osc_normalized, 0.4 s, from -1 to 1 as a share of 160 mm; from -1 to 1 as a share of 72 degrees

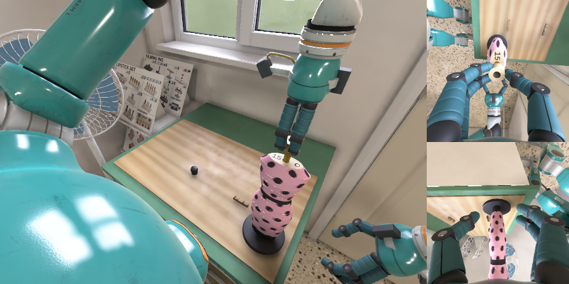R 428 -180 122, -10 55 -83, -98 -19 0, 64, tips 0 -41 145, 12 40 147, -12 40 147. L 409 -28 350, 0 0 -100, 99 17 0, 18, tips 0 18 145, 12 -17 147, -12 -17 147. Base. Camera 118 -119 564, 55 55 -63, 71 -71 -1

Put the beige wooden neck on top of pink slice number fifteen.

[0.000, 0.000, 0.000, 0.000, 0.000, 0.000, -0.02, 0.000, 0.000, 0.000, 0.000, 0.000, 0.000, 0.000, 0.000, 0.000, -0.001, -0.001, -0.160, 0.000, 0.000, 0.000, 0.94, 0.000, 0.026, 0.008, 0.000, -0.016, 0.003, 0.000, -0.020, 0.003, 0.000, 0.000, 0.000]
